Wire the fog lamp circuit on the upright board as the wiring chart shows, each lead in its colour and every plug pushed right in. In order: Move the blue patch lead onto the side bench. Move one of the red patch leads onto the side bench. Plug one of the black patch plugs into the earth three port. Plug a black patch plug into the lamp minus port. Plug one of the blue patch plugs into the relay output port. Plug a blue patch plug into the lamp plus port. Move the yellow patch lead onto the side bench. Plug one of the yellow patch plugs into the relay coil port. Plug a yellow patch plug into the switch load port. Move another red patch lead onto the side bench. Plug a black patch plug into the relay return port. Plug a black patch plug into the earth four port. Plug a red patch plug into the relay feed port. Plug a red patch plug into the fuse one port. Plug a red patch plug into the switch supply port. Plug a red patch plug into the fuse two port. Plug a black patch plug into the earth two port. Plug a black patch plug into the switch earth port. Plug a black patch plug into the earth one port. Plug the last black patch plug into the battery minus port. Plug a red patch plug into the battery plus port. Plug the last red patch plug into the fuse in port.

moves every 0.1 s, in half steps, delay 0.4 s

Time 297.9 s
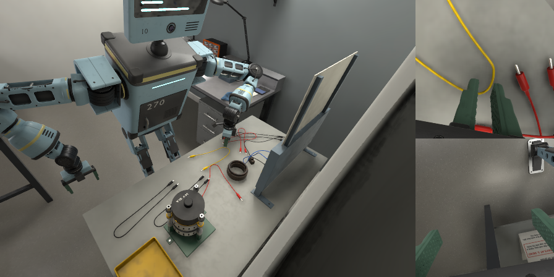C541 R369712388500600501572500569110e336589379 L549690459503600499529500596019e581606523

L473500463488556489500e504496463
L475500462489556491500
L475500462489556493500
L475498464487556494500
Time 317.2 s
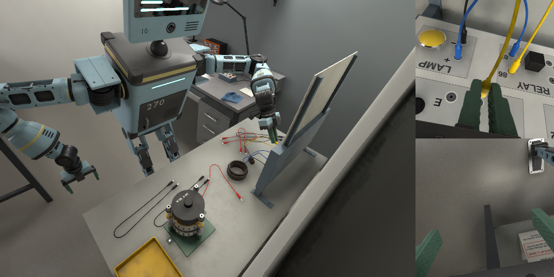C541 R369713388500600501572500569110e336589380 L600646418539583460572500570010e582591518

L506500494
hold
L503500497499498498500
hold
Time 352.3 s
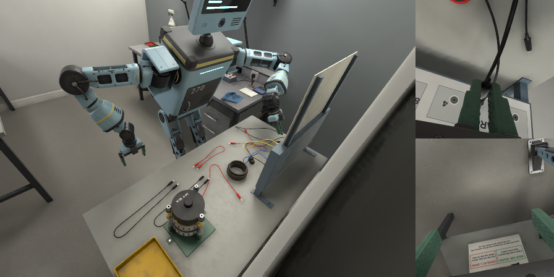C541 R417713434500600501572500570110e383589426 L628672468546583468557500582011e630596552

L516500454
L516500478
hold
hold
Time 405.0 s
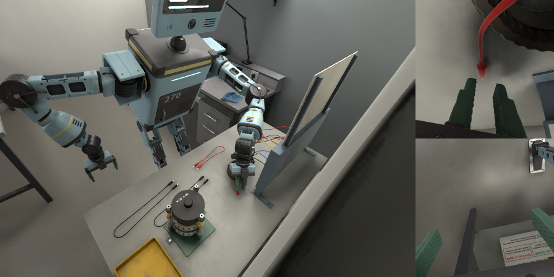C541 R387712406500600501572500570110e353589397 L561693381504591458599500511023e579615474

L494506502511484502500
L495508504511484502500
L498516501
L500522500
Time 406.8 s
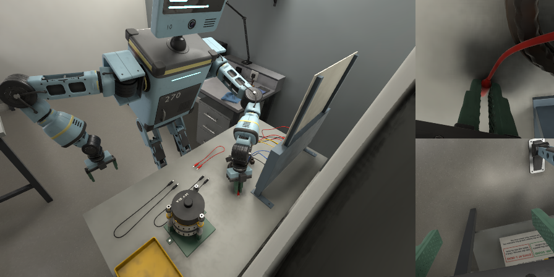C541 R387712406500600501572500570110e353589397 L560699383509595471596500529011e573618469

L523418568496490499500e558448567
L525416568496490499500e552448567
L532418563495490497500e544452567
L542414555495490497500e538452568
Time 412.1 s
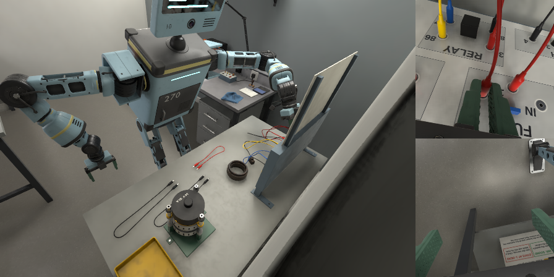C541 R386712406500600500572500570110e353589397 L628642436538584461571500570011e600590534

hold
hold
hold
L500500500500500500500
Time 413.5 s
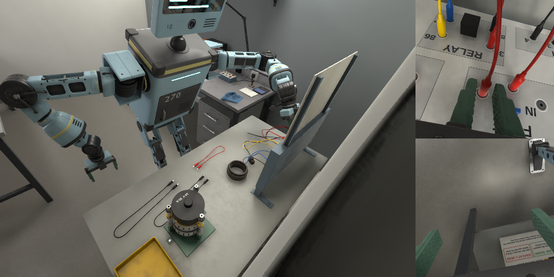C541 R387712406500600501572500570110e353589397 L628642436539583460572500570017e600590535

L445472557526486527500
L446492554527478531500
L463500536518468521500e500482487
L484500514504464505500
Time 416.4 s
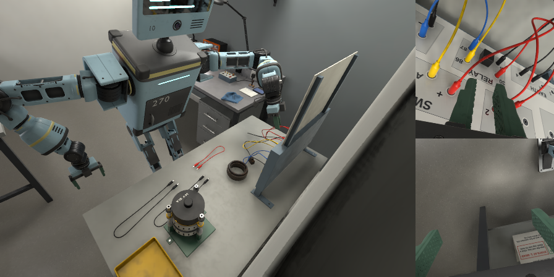C541 R373712393500600501572500569110e340589385 L603636435540590481543500590022e586585523

hold
hold
hold
hold
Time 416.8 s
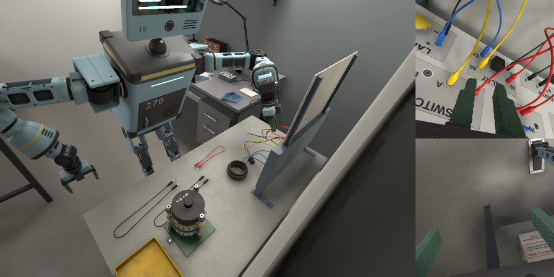C541 R368713388500600501572499569110e335589380 L598635430540590482543499590022e581585518

hold
hold
L468516487504484511500
L434534474507470521500
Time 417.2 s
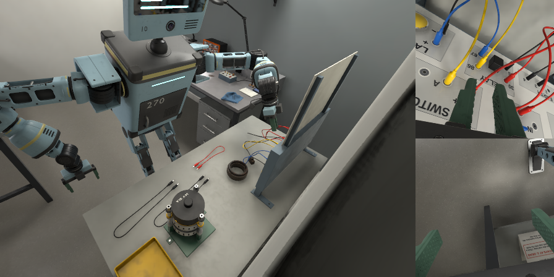C541 R369712389500600501572500569110e336589380 L599636431540590481543500590022e582585519

L414546466508462525500
L407548464507456527500e499510416
L402550461505452526500e495514415
L401552457501452523500e491524417
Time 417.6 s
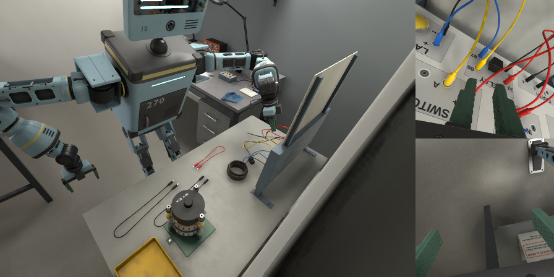C541 R369712389500600500572500569110e335589380 L597637430538591484538500592022e582585516

L402560455499452517500e486532422
L405564456499452511500e482538422
L407566457499454503500e474538418
L411572461501456497500e467542414
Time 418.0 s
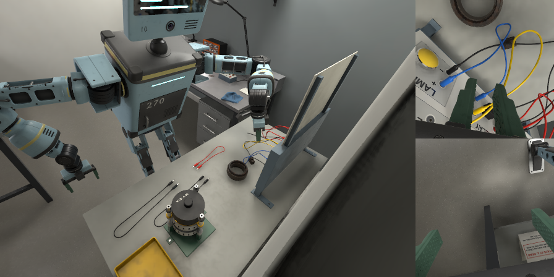C541 R369712389500600501572500569110e335589380 L577647422524597498507500600022e582588498

L414570459503456490500e456542407
L413572462506456487500e443546401
L413570462509458484500e430546399
L417566461513460483500
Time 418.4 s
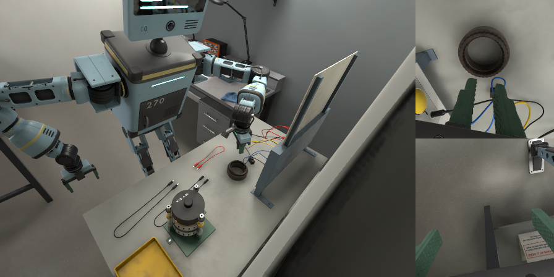C541 R369712389500600501572500569110e335589380 L556661413515599505472499596022e578595481

L430558467513466483500e417564424
L445548474510474486500e421602459
L458546481509478490500e422614482
L468550487508482493500e432580487
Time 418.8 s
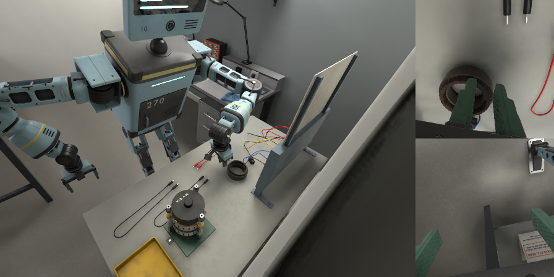C541 R369712389500600501572500569110e335589380 L537676404522596516443500582022e565605459

L478550493504488494500e451542487
L492532494e477518493
hold
hold
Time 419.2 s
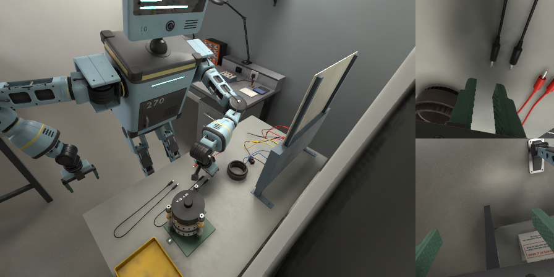C541 R369712389500600501572500569110e335589380 L524687398526592530426500567022e547624448

L500500500
hold
L499506498
L499514498
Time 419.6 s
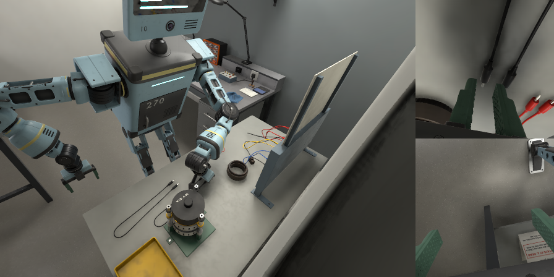C541 R369712389500600501572500569110e335589380 L521694397527590533422500563022e541630446

L499522498
L500526500
L502524499
L500520500
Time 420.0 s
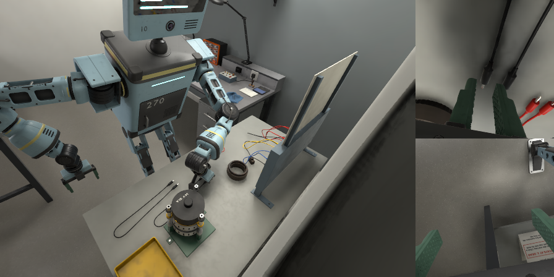C541 R369712389500600501572500569110e335589380 L521695397527591533422500563022e541630446

hold
hold
L500506500500500500479
hold
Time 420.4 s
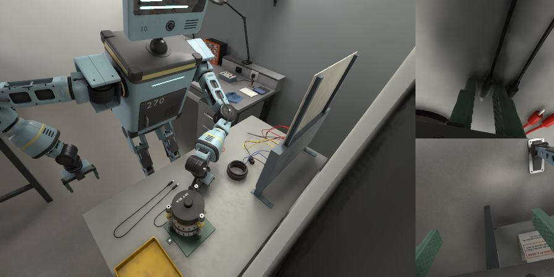C541 R369712389500600501572500569110e335589380 L521700396527590533423500563022e539632446

hold
L502506499
hold
hold
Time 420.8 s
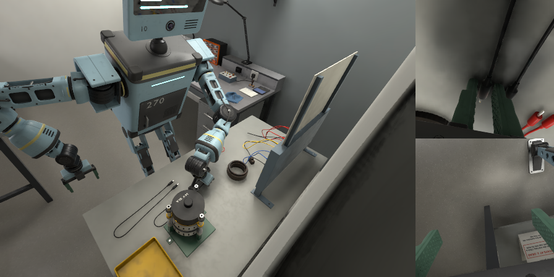C541 R369712389500600501572500569110e335589380 L521700397527590533423500563012e538632446

L504466507500510500500
L510426516500524500500
L515406531500540500500e564454521
L520410548500550500500e574444530
L531418566499556498500e586428541
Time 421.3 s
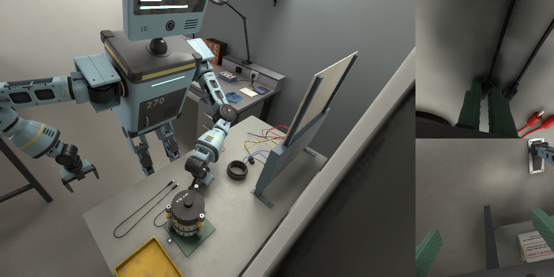C541 R369712389500600501572500569110e335589380 L521700397527590533423500564011e538633446

L540428581502556499500e589408552
L553442594504554499500e588416572
L564450596502550499500e583434594
L581460589502546499500e577448615
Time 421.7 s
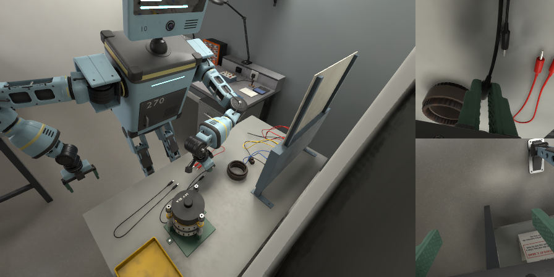C541 R369712389500600501572500569110e335589380 L525681404536591521447501585011e551624451

L597464575502542499500e566448632
L606468563502538499500e553452643
L610470556500534500500e537458648
L612474555500530500500e522474653
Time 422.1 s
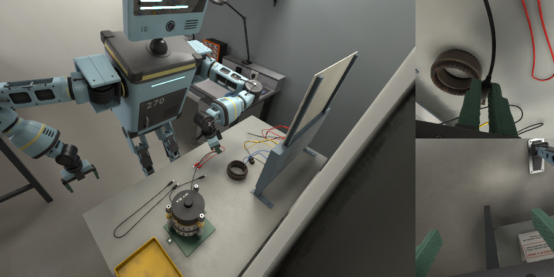C541 R369712389500600501572500569110e335589380 L537669424543590506484501599011e570607467

L613472555499530498500
L615470552499528498500
L615470552499528498500
L613472553499528498500
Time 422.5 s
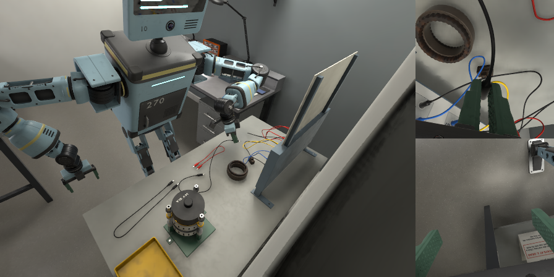C541 R369712389500600501572500569110e336589380 L560662437542590495512500599011e582597497

L613472553499528498500
L613472553499526498500
L613474553499524498500
L613474553499524498500
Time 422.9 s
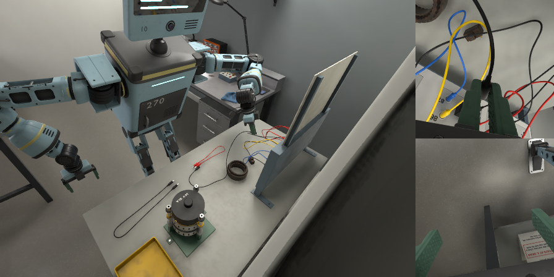C541 R369712389500600501572500569110e335589380 L585656449540590486532500595011e580594528

L613480553501524497500e484490533
L605510549501522497500
L598546545501520497500
L586578543501518497500
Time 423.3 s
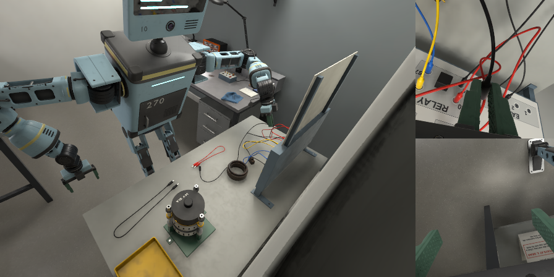C541 R369712389500600501572500569110e335589380 L609651460537590478550501587011e573593547

L580592536501516497500
L575596529501514497500
L573590522502510499500
L563560498502508499500
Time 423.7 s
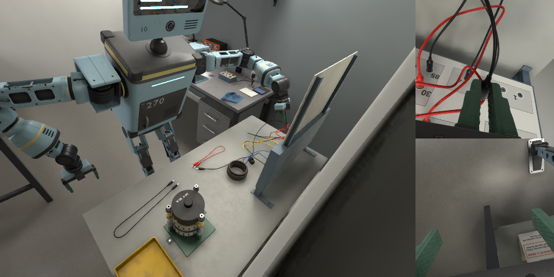C541 R369712389500600501572500569110e335589380 L631656471533590472563501578011e571593550

L549530477
L526512476
hold
hold
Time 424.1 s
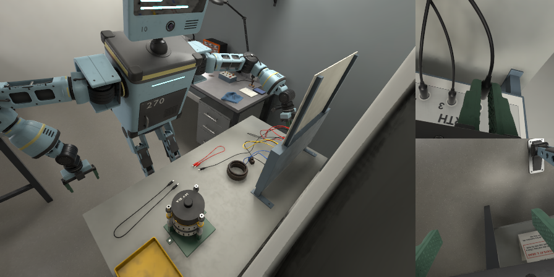C541 R369712389500600501572500569110e336589380 L647674476530590470570501571011e575597542

hold
hold
hold
hold
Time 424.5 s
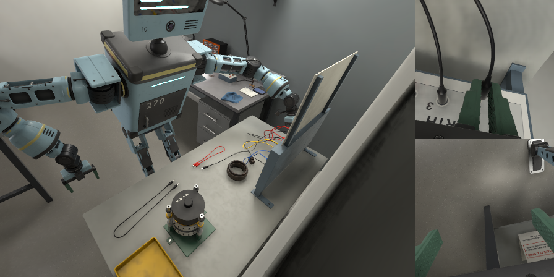C541 R369712389500600501572500569110e335589380 L652677473530590470571500570011e578600534

L508502485497504499500
L516502471497506497500
L514500474
L509498484
L509500490
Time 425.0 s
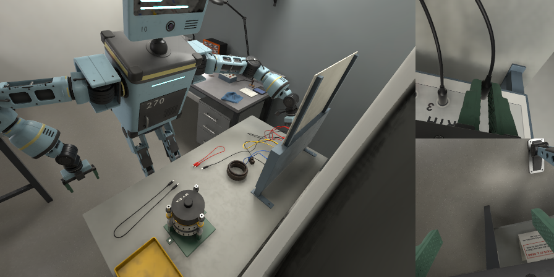C541 R369712389500600501572500569110e335589380 L652677473530590469571500570011e578600534

L508500491
L506500494
hold
hold
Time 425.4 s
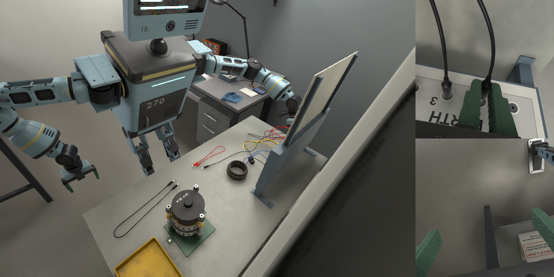C541 R369712389500600501572500569110e335589380 L655677468530590467573500568011e579602529

hold
L508500491e504496486
L514500485
L518500479
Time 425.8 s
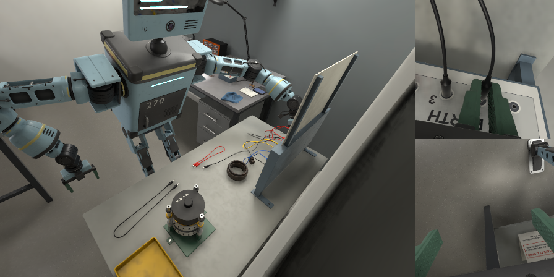C541 R369712389500600501572500569110e336589380 L656677467530590468573500568011e580602527

L520500478
L520500478
hold
L509500490
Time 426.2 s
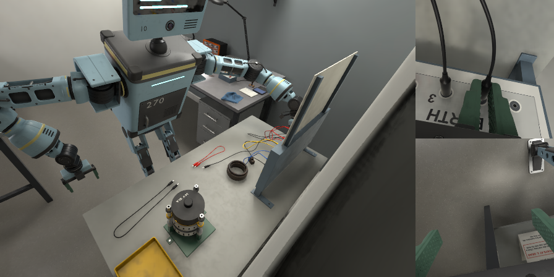C541 R369712389500600501572500569110e336589380 L657677467529590469573500568010e580602525

L503500495
L503500495
hold
hold
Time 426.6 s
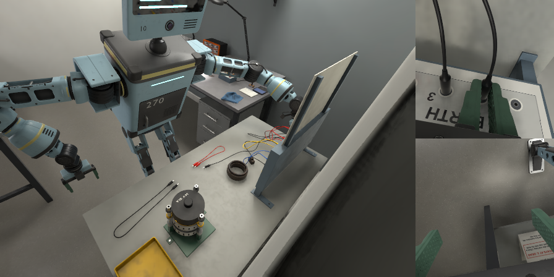C541 R369712389500600500572500569110e336589380 L657677466528591469573501568010e581603522

L512498485
L518500479
L520500478
L519500481
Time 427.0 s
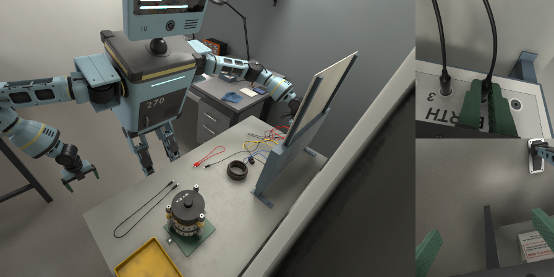C541 R369712389500600501572500569110e336589380 L657677466530590469573500568010e581602524

L511500490
L499500503
L497498503
hold
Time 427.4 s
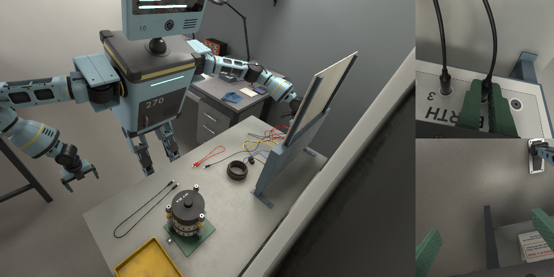C541 R368712389500600500572500570110e336589380 L658677465528591469573501568011e581603521

hold
L498498501498500501510
L498498501498500501506
hold
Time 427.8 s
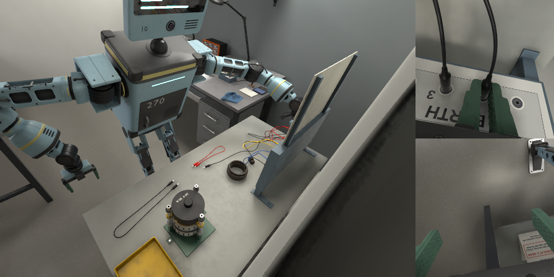C541 R369712389500600501572500569110e335589380 L658677465530590468573500568011e581603523

hold
L496496501
L477462508499504498500
L458426512499510498505
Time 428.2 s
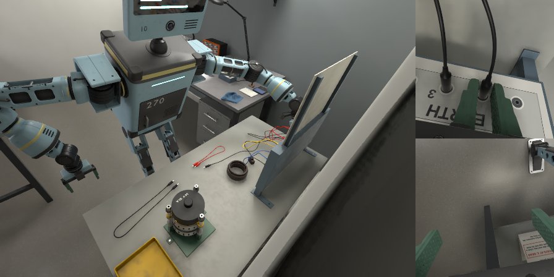C541 R369712389500600501572500569110e336589380 L658677465530590467573501569017e581603524

L435408507500518500500
L418408496498524501500e478462571
L410408490498528501500
L406414485498532501500
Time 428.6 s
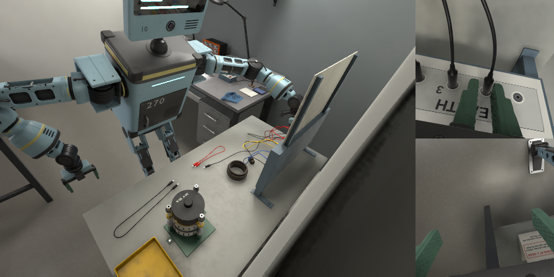C541 R369712389500600501572500569110e336589380 L655672466530589466574500567017e580601528

L399434475497538499500
L389462466497542499500
L382496458497546499500
L381522454498548501500
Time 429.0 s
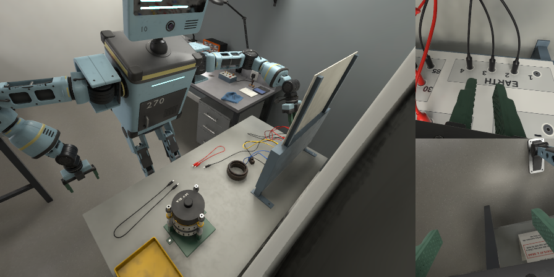C541 R369712389500600501572500569110e336589380 L638652466524589461585500553022e575593544

L380536452496548501500
L380540452496548501500
L383544453496548501500e511504482
L385546454496548501500e516502471
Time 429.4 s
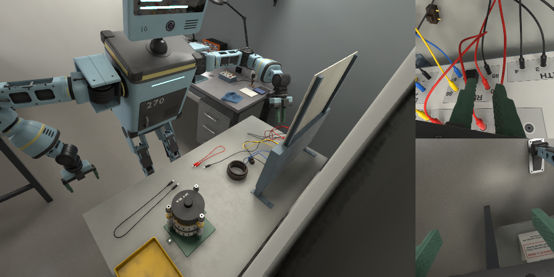C541 R369712389500600501572500569110e336589380 L614646458512588453597500523022e571592551

L385548454496546499500e518506466
L386552456496544501500e521512457
L388554457498544501500e524514447
L390556457498544501500
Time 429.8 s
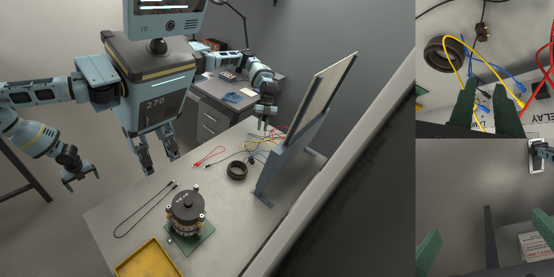C541 R369712389500600501572500569110e336589380 L588655448493586450599500488022e571594550

L390556457497544503500
L393556458497544503500
L393556458496542501500e518530409
L394558460498542501500e512534403
